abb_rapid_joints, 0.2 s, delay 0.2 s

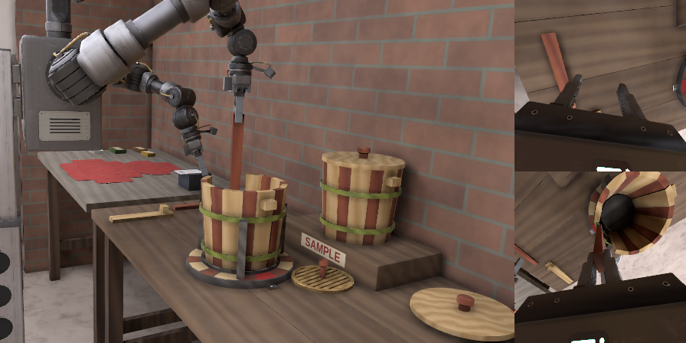R joints 131 16 -119 101 -70 36 6, 507 -162 1178, -2 -5 -100, -27 -96 5, 14. L joints 89 44 -105 107 -53 -13 -49, 560 238 939, 30 -25 -92, -32 -94 15, 62. Torso joints 792. Base. Camera -69 -1456 1311, 44 88 -20, 90 -44 6
T_ROB_R: MoveAbsJ [130.8,16.2,-119.2,101.1,-70.1,35.8,5.6], vmax, fine, tool0;
T_ROB_R: g_MoveTo 14.0;
T_ROB_L: MoveAbsJ [89.2,44.5,-105.1,106.7,-53.4,-12.9,-49.0], vmax, fine, tool0;
T_ROB_L: g_MoveTo 61.6;
Set_torso [791.6];
Set_base [0.0,0.0,0.0];

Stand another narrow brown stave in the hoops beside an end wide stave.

T_ROB_R: MoveAbsJ [130.8,16.7,-119.6,101.6,-70.6,35.4,6.4], vmax, fine, tool0;
T_ROB_R: g_MoveTo 0.0;
T_ROB_L: MoveAbsJ [84.4,40.3,-107.9,92.8,-58.7,-18.1,-36.1], vmax, fine, tool0;
